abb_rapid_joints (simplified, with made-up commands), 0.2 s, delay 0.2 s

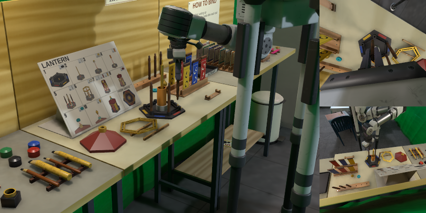R joints -95 107 88 140 -103 -78 -103, 526 128 156, 0 0 -100, -86 51 0, 11. Torso joints 675. Base. Camera -784 1062 677, 78 -50 -38, -54 -84 0
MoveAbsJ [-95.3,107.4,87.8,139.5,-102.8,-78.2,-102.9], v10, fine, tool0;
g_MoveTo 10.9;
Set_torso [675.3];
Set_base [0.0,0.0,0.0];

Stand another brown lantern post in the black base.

MoveAbsJ [-96.7,106.5,89.6,141.4,-100.6,-77.5,-103.3], v40, fine, tool0;
g_MoveTo 0.0;
